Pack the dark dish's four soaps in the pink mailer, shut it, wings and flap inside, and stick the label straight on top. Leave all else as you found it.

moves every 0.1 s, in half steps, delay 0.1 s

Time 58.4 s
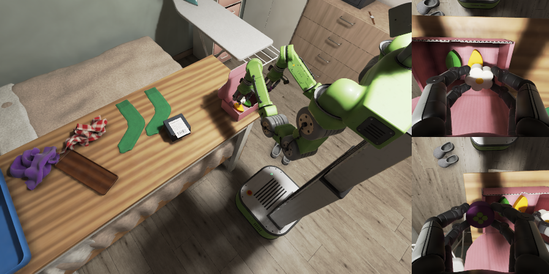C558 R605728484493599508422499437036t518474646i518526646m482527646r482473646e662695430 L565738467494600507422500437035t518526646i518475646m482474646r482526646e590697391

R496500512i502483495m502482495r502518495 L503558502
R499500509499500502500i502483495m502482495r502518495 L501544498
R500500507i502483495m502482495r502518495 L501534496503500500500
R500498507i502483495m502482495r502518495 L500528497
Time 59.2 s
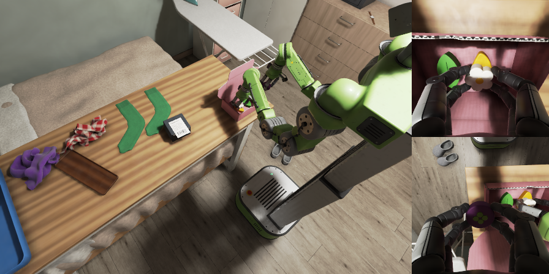C558 R604729488492599507422498437036t518474646i518526646m482527646r482473646e660695433 L566754470494599509422501437035t518526646i518475646m482474646r482526646e591703391

Ri502483495m502482495r502518495 Lt500490497i501514496m501514496r501485495
Ri502483495m502482495r502518495 Lt500496499i500505499m500505499r500494499
Ri502483495m502482495r502518495 Lt500501500i500499500m500499500r500501500
Ri502483495m502482495r502518495 L500496497i500499500m500499500r500501500
Ri502483495m502482495r502518495 L500492497t500502500i500499500m500499500r500502500
Ri502483495m502482495r502518495 L501470498t500502500i500498500m500498500r500502500
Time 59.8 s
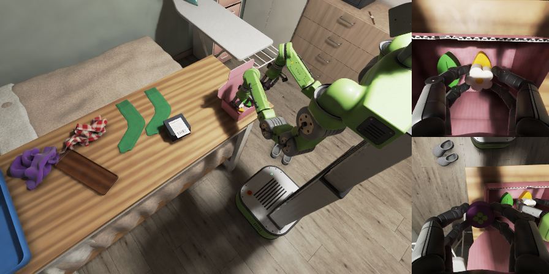C558 R604729488492599507422498437036t518474646i518526646m482527646r482473646e660695433 L566754470494599509422501437039t519528646i518473646m482472646r482528646e591703391

Ri502483495m502482495r502518495 L501442498t500505500i500495500m500495500r500505500
Ri502483495m502482495r502518495 L498416496500502500500t500505500i500494500m500495500
R500500497i502483495m502482495r502518495 L495402494500506500500
R480506491i502483495m502482495r502518495 L479400481500524500500
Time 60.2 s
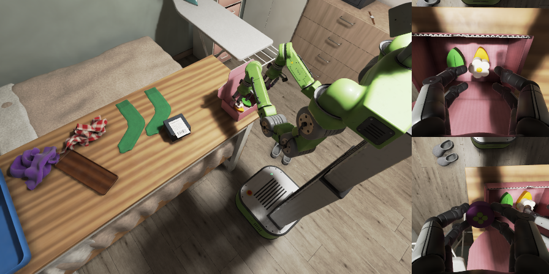C558 R604729488492599507422498437036t518474646i518526646m482527646r482473646e660695433 L565740470494599510422502438049t519533646i518468646m482468646r482533646e590700392

R454512485i502483495m502482495r502518495 L462406466498544499500
R433518477i503483495m502482495r502518495 L449418457498558499500
R419522473i503483495m503482495r503518495 L441426452500566500500
R419530473i503483495m503482495r503518495 L439430450500568500500
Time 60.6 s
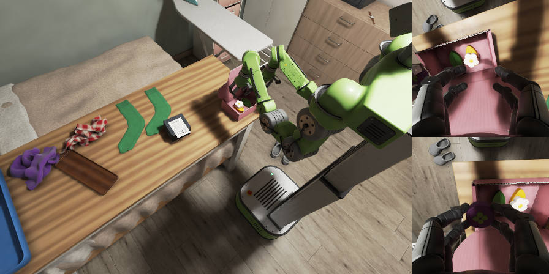C558 R593732485493600507422499437036t518474646i518526646m482527646r482473646e655696435 L557721463498599512405502468051t519534646i518466646m482467646r482533646e587690391

R427538476i503483495m503482495r503518495 L441430452499570502500
R451554483i503483495m503482495r503518495 L446438465499570502500
R477564491i503483495m503482495r503518495 L452448481502568501500
R495560497i503483495m503482495r503518495e502520497 L458462507504566498500e466436518
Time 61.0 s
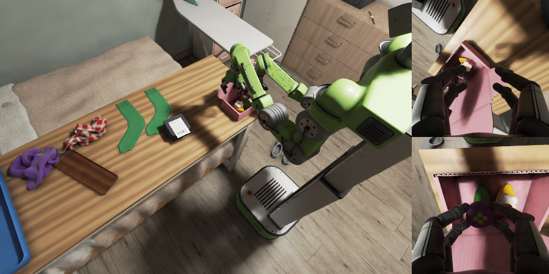C558 R579743481493600507422499437036t518474646i518526646m482527646r482473646e647698436 L545707455504599512402502520051t519534646i518466646m482467646r482533646e581677387

R503548500i503483495m503482495r503518495e507514497 L465478532507566497500
R503536500i503483495m503482495r503518495e507512497 L470488547508564499500
R503530500i503483495m503482495r503518495e503510500 L474496550508558499500
R503514500i503483495m503482495r503518495e502506501 L482496543508544499500
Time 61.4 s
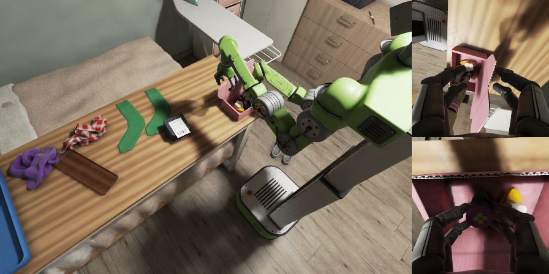C558 R579752480493600507422499437036t518474646i518526646m482527646r482473646e648702435 L538703461512599512419502559052t519534646i518466646m482467646r482533646e573666393

R504504498i503483495m503482495r503518495 L488498531508530499500
Ri503483495m503482495r503518495 L495498514504516501500
Ri503483495m503482495r503518495 L500498503502506501500
Ri503483495m503482495r503518495
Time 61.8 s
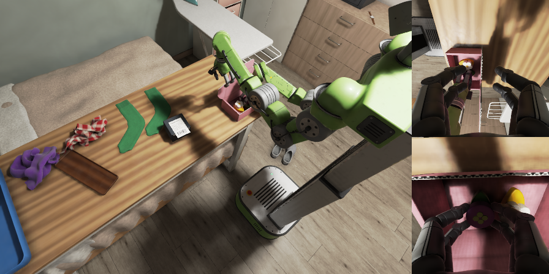C558 R579754481492599507422499437036t518474646i518526646m482527646r482473646e648703435 L534703468516598513436501577052t519534646i518466646m482467646r482533646e568661399

Ri503483495m503482495r503518495
Ri503483495m503482495r503518495
Ri503483495m503482495r503518495
R502498501i503483495m503482495r503518495
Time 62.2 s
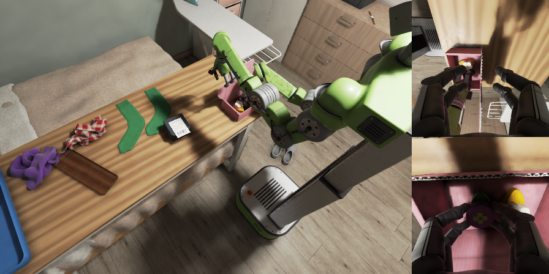C558 R579754481492599507422499437036t518474646i518526646m482527646r482473646e648703435 L535703468516598513437500578052t519534646i518466646m482467646r482533646e568662399

R502498501i503483495m503482495r503518495
Ri503483495m503482495r503518495
Ri503483495m503482495r503518495
Ri503483495m503482495r503518495
Ri503483495m503482495r503518495
Rt499506498i502491497m502490497r502510497
R501496498t500501500i500499500m500499500r500501500
Rt500499500i500501500m500501500r500499500
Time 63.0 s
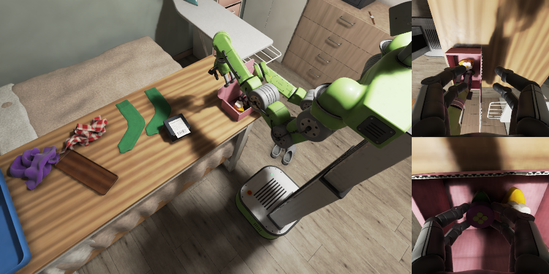C558 R579754481492599507422499437037t518473646i518526646m482527646r482473646e648703435 L535703468516598513437500578052t519534646i518466646m482467646r482533646e568662399

R503496500t500499500i500501500m500501500r500499500
R503482500t500498500i500502500m500502500r500498500
R501456498t500498500i500502500m500502500r500498500
R503430500500498500500t500494500i500506500m500505500r500495500
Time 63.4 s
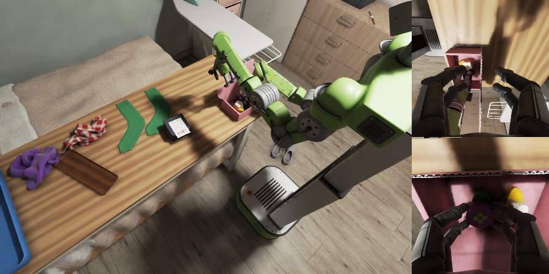C558 R579753481492599507422499437042t518471646i518529646m482529646r482471646e648702435 L535703468516598513437500578052t519534646i518466646m482467646r482533646e568662399

R504408501500496500500t500495500
R513398509500486500500
R530402523500466500500
R545412536500448497500
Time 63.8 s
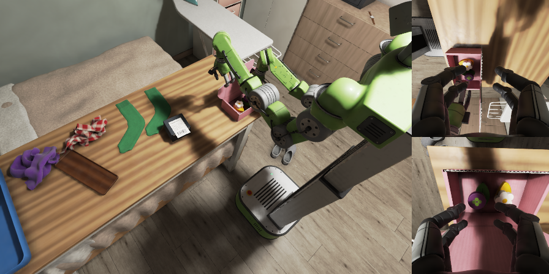C558 R581732482491599507428498431052t518466646i518534646m482534646r482466646e647696436 L534703468516598513437500578052t519534646i518466646m482467646r482533646e568662399

R555422543500436497500
R560428547498432499500
R562430548500432500500
R553434547500432500500
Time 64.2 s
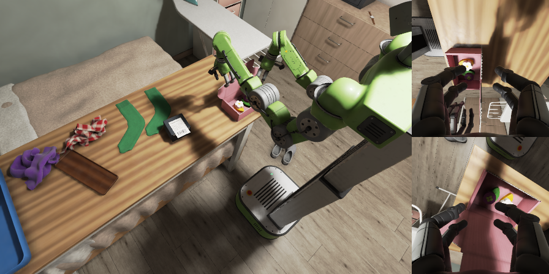C558 R592715492489599502467498405053t518466646i518534646m482534646r482466646e650684441 L535703468516598513437500578052t519534646i518466646m482467646r482533646e568662399

R537444545500432500500
R512456545500432503500
R486472544500432507500
R467484540499434509500
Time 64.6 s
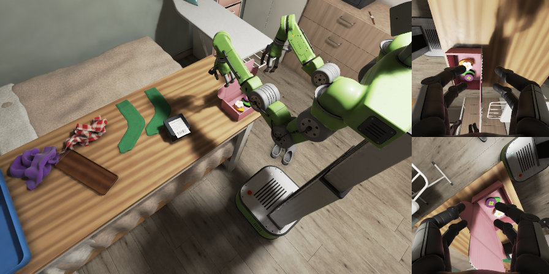C558 R598704502487599495518498402053t518466646i518534646m482534646r482466646e652671447 L535703468516598513437500577052t519534646i518466646m482467646r482533646e568662399

R458492536499440509500 L501498498
R459496530501450508500
R468496521501462508500
R480496511501476506500
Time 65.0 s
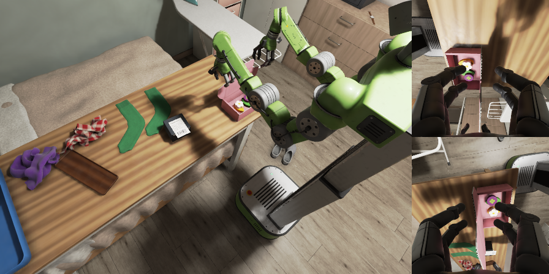C558 R589703510485598488557498418053t518466646i518534646m482534646r482466646e645663458 L534703468516598513437500577052t519534646i518466646m482467646r482533646e568662399

R493498503502490504500
Re496492502
hold
R500498497500500500500
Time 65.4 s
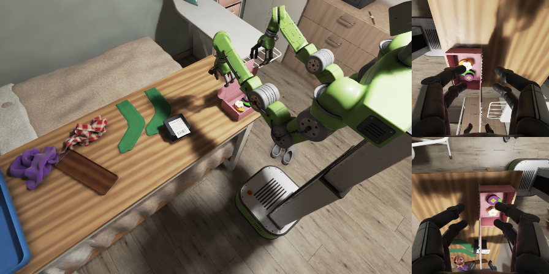C558 R587703511484598487563500423053t518466646i518534646m482534646r482466646e644661460 L535703468516598513437500578052t519534646i518466646m482467646r482533646e568662399

R500500497
hold
hold
hold
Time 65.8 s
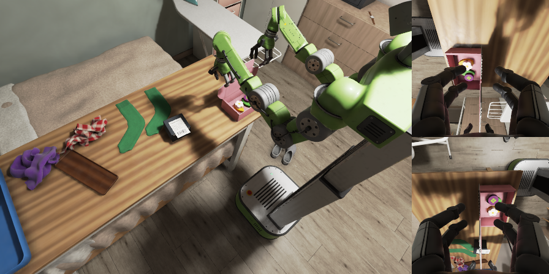C558 R587703511484598487563500423053t518466646i518534646m482534646r482466646e643661460 L535703468516598513437500578052t519534646i518466646m482467646r482533646e568662399

R503498495
hold
hold
hold
R501518498t500504500i500495500m500495500r500505500 L502520497502500501500t500496500i500505500m500504500r500496500
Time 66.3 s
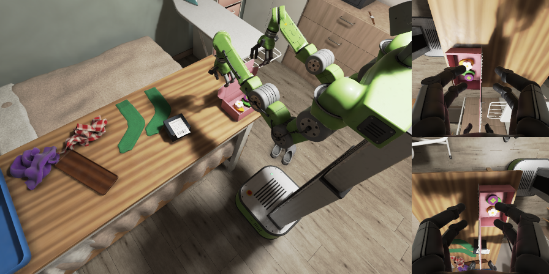C558 R587703511484598487563500423053t518466646i518534646m482534646r482466646e644661460 L535703468516598513437500578052t519534646i518466646m482467646r482533646e568662399

R502538497500502500500t500510500i500490500m500490500r500510500 L502538497t500490500i500510500m500510500r500490500
R502542497t500511500i500488500m500488500r500512500 L502542497t500489500i500511500m500511500r500489500
R501534498t500511500i500488500m500488500r500512500 L501536498t500489500i500511500m500511500r500489500
R501528498t500511500i500488500m500488500r500511500 L501528498t500489500i500511500m500511500r500489500
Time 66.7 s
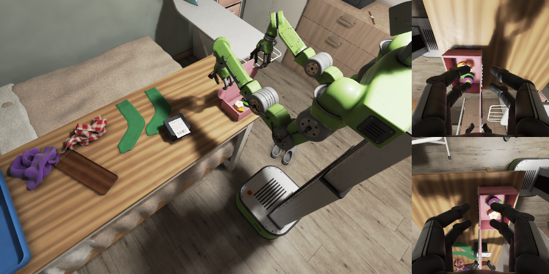C558 R587710511484598487563500422033t518476646i518524646m482524646r482476646e644665459 L535710468516598513437500578032t519523646i518476646m482476646r482524646e569666398

R501522498t500501500i500497499m500497499r500503499 L502522497t500498500i500503500m500502500r500497500
R502518497t500505498i500491497m500491497r500509497 L501518498t500494498i500510497m500509497r500490497
R502514497502502501500t500503500i500497500m500497500r500503500 L502516497500496500500t500497500i500503500m500503500r500497500
R501510498500504500500t500503500i500496500m500496500r500503500 L502510497t500498499i500503499m500503499r500497499
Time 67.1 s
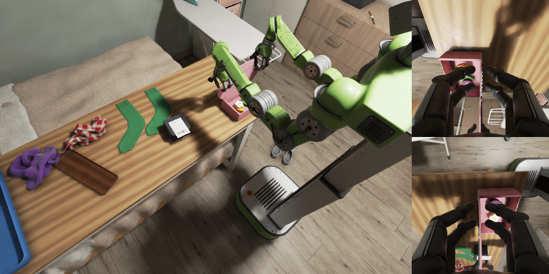C558 R587715510484598487563500422016t518483645i518515645m482514645r482485645e644669459 L535715468516598513437500577014t519515645i518485645m482485645r482515645e569670398

R502506497500508500500t500506498i500491497m500491497r500509497 L501506498500492500500t500494498i500508497m500508497r500492497
R502502497500524500500t500501501i500500501m500501501r500500501 L502502497501478498500t500502501i500498501m500498501r500502501
R505500493499538502500t500502500i500497499m500497499r500503499 L505500493504464498500t500498500i500504500m500503500r500496500
R506498492499542504500t500506498i500491497m500491497r500508497 L506498492504458498500t500502502i500496503m500496503r500504503
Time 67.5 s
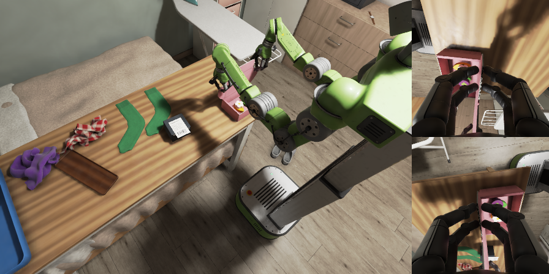C558 R587717510482598489552500414008t518487645i518510645m482511645r482489645e645671458 L535717468515598516427500569009t519513645i518488645m482488645r482512645e570672397

R507498490499540504500t500509496i500487494m500486494r500513494 L507498490504458498500t500499500i500502500m500501500r500498500
R507498490499538504500t500506497i500492497m500490496r500508497 L510498490504460498500t500494498i500507497m500507497r500493497
R507498490499540504500t500505499i500499500m500492497r500503500 L510500490504462498500t500500501i500498501m500499501r500502501
R508498489498542506500t500503500i500502502m500495499r500500501e515518481 L510500492504460498500t500501501
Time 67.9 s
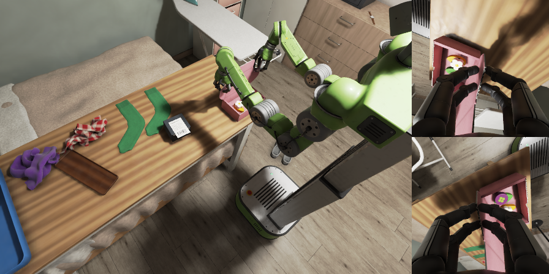C558 R588717509477597494528501404000t518489645i518504642m482509645r482494643e648678454 L536717467511597522411499546007t518513646i518490645m482488645r482510645e573678393

R506498487498542506500t500502500i500504502m500496499r500498501 L513500492505458496500m500498502
R505498486498542506500t500501500i500504502m500497499r500497501 L516500491505458496500
R503500485499542504500t500500499i500504501m500497498r500496501 L515500493506460499500i500499500r500501500
R503500485499540504500i500503501m500498499 L513502495506460499500t500497499e519516484
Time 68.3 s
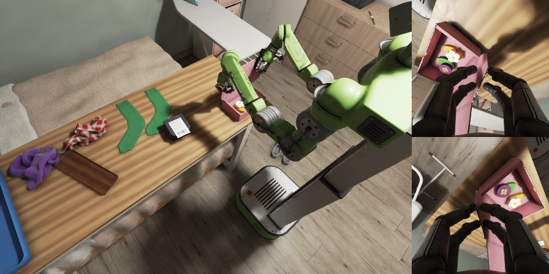C558 R589716507472596502492500400005t518486646i518507645m482512646r482492644e652682449 L538717465504596529401500513015t518517648i518486647m482484648r482514647e577684389

R503500485498538506500t500501500i500503501m500498499r500497501 L513500495505460496500t500496499m500502499
R500500486497540508500t500502500 L514500498505462496500t500495498
R500500486497540508500t500504499i500499499m500496498r500501500 L516500499507462497500m500503499
R498500486497540508500m500496499 L514500498508460496500t500494498m500503499
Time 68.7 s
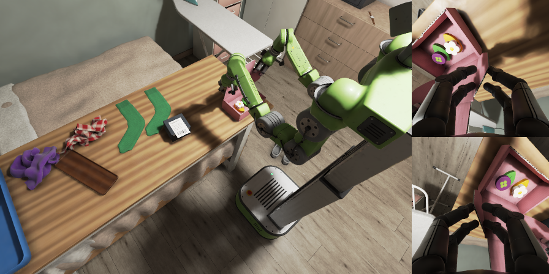C558 R589716504469595510464498407010t518484647i518510646m482512646r482489645e654687444 L541717465496594533401501484015t518517647i518486647m482484647r482514647e581688385

R498500486497540508500t500504499i500499500m500497499r500501500 L513500499506460495500m500504498
R498500486498540506500t500503499r500499500 L514498500505460496500t500494498
R496500488497540505500t500502499i500501501m500498499 L513498502505460496500
R495500487494538505500i500502501r500498501 L513498502505460493500
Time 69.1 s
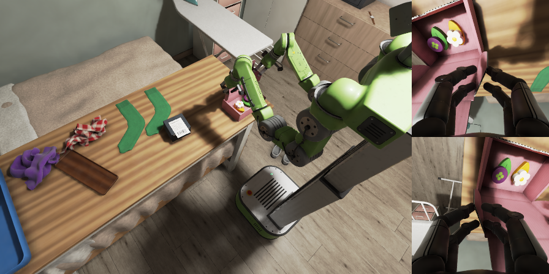C558 R588717502469593518438495422008t518485647i518509645m482512646r482490645e655691440 L543717465489593535411506456013t518515647i518486647m482485647r482514647e584692383

R494500488495540504500t500501500m500499500r500498501 L512498504503460492500m500504499
R494500488495542504500i500501500 L514498505502458494500
R494498488494542505500t500502500m500498500r500501500 L511498505503458495500
R492498490495540504500r500501500 L511498505505460493500m500504499
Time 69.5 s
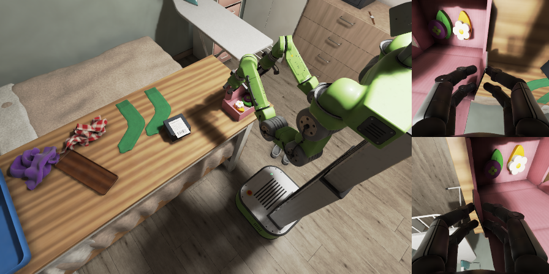C558 R587717500472593523420490441011t518484647i518511646m482512646r482488646e655693438 L545717466484593532426510434012t518514647i518486647m482485647r482514647e587693384

R492500490495538504500m500498499r500499500 L508498506502460494500
R493500493496534502500i500501500m500499499 L508498506501464496500m500505498
R495498494497532500500t501501499 L507498505501468496500
R495498494496530499500 L505498503500472497500
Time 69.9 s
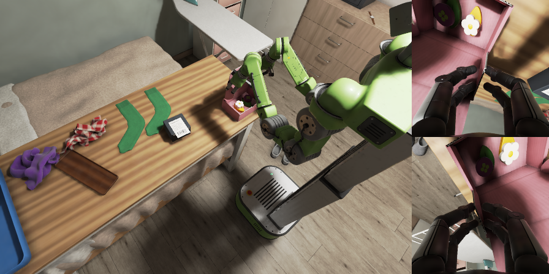C558 R585717498478594527406486470011t518485647i518511646m482513647r482488646e652694437 L547717467478593528451514414011t518513646i518486647m482485647r482514647e588693386

R496498495496526499500 L506498502500476497500
R498498496498514499500t500504499i500498499m500494498r500502499 L504498501500484497500t501497499
Rt500506499i500496499m500491497r500505499 Lt501498499m500506498
Rt500507498i500494498m500489496r500506498
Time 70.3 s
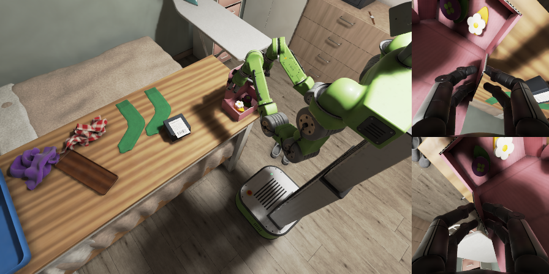C558 R584717498482594528402486484011t518484647i518511645m482515647r482488645e650693438 L548717468476594524464514408011t518513646i518486647m482485647r482514647e588693388

Rr500505498
Rt500503499i500499500m500492497r500501500
Rt500502499i500502501m500494498r500498501 Lt500499500r500501500
R504500501500486500500t500501500i500501501m500497499r500499501 L497500493498516499500t500505500i500494500m500500498r500506500
R509500504500458497500t500501500i500500499m500499500r500500499 L494500491496542499500t500512499i500488500m500493498r500512500
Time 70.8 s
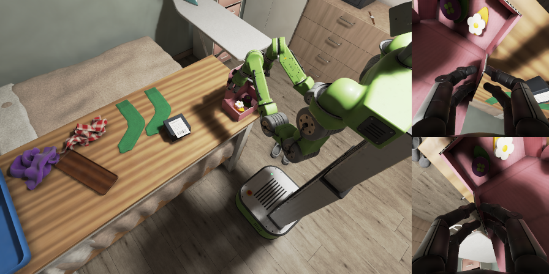C558 R584717498482594528402487484005t518486647i518507644m482514647r482493645e650693438 L548717468476594524464514408012t519514646i518486647m482485647r482514647e588693389

R513498506501442496500t500499500i500500499m500501500r500500499 L491500489494556501500t500515499i500487500m500489498r500513500
R511498508499442494500t500499499i500502499m500503500r500498499 L490498490496558502500t500513499m500488500r500509500
R510498510499446494500t500498499i500503500m500504500r500497500 L489496492496556502500t500509500m500492502
R509496509501446496500t500497500i500504501m500504500r500496501 L489496492496554502500
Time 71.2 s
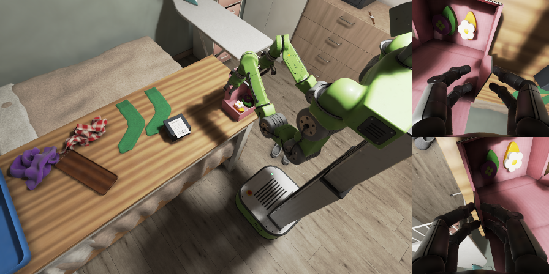C558 R586717499476595520414489449008t518484647i518507644m482515647r482492644e652692440 L546717466485595528433511427040t519529646i518474647m482476645r482527647e586692386

R507494507502452497500t500491500i500512502m500509500r500488502e504478512 L490494493496548502500t500498501m500499501e490496500
R507492507502460497500t500486500i500517502m500511500r500484502 L492492494496540502500t500495501
R507484505501472496500i500515502r500486502 L493484495494528501500
R504474501498486496500t500496500r500491501 L498476496496514499500t500497500
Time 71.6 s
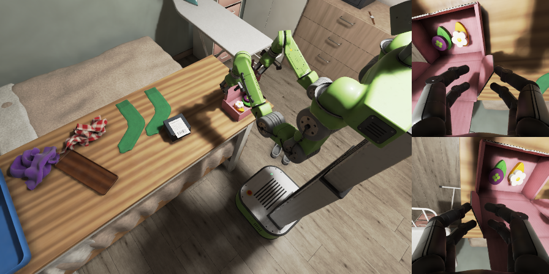C558 R588716501473596513435492424023t518477647i518515645m482521647r482484645e653687442 L544716465493595529412508452044t519532646i518472647m482472647r482528647e582690387

R503462500494494498500t500502500 L500460497498504496500
R502446501493500500500i500502500 L500446497497500493500
R508452506490512500500 L493452493498490489500
R520472514484528501500r500499500 L481472485499474484500
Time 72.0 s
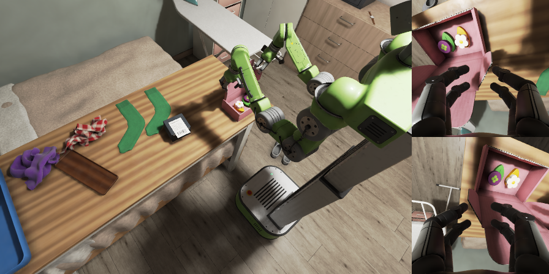C558 R588708502474596507443490418040t518471647i518527646m482528647r482473646e651681446 L543708465498596527408509461040t519528647i518472647m482472647r482528647e580684389

R530488521478542504500 L471486475499456477500
R537488528475554504500 L466488469499444473500
R533490530472560505500 L465492473499440470500
R522496528469562505500 L465496483499440470500
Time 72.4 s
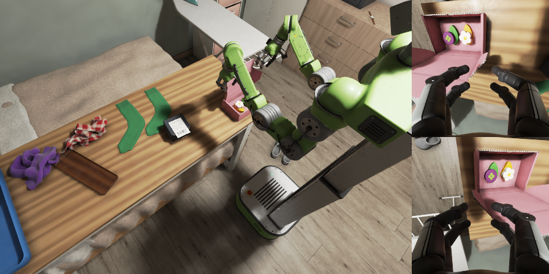C558 R594704506473596500422478441040t518472647i518528646m482528647r482472646e652678451 L538704460506596527426522436040t519528647i518472647m482472647r482528647e575681389

R504506525471560504500 L474506499499440470500e472498505
R490514522471560504500e495506521 L481514516499438470500e476506510
R482522519472560505500 L485522521498440472500
R481528516474558506500 L488528521499444473500
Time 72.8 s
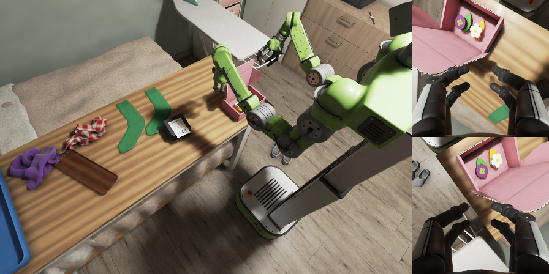C558 R595705512468594492406467488040t518472647i518528646m482528647r482472646e652679457 L532705460515594531469534411040t519528647i518472647m482472647r482528647e569681390

R489536509479548505500 L492536514500454478500
R496542502486532502500 L498542503500466486500
R501532498492518501500 L502530497503482492500
Re500524503 L503514495502494497500
